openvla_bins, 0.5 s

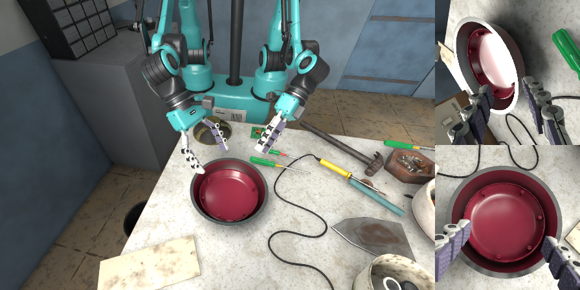R -14 34 558, 46 82 35, -62 57 -54, 90. L 142 4 624, -50 85 20, 54 12 83, 40. Camera 579, -2 -69 -72

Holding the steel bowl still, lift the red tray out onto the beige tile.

122 148 156 151 107 148 31 112 163 141 128 128 128 88
